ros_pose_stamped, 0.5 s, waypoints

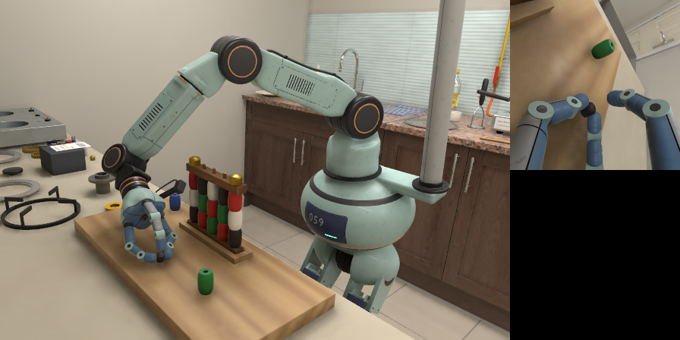R 587 13 60, 16 88 -44, 89 6 44, 22, tips 0 -17 147, 22 13 146, -13 6 145. Base. Camera 908 625 450, -64 -70 -31, -74 67 4
pose: {position: {x: 0.5865, y: 0.0134, z: 0.0596}, orientation: {x: -0.491, y: -0.691, z: -0.481, w: 0.224}}
gripper: {position: 0.0222}
thumb: {thumb_x: 0.0000, thumb_y: -0.0175, thumb_z: 0.1472}
index: {index_x: 0.0220, index_y: 0.0126, index_z: 0.1465}
middle: {middle_x: -0.0129, middle_y: 0.0064, middle_z: 0.1451}
base: {forward: 0.0000, left: 0.0000, turn_left: 0.000}

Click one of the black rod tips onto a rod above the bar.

pose: {position: {x: 0.5864, y: 0.0134, z: 0.0489}, orientation: {x: -0.494, y: -0.691, z: -0.479, w: 0.221}}
gripper: {position: 0.0078}
thumb: {thumb_x: 0.0000, thumb_y: -0.0141, thumb_z: 0.1460}
index: {index_x: 0.0218, index_y: 0.0126, index_z: 0.1469}
middle: {middle_x: -0.0107, middle_y: 0.0030, middle_z: 0.1435}
base: {forward: -0.0001, left: 0.0000, turn_left: 0.000}
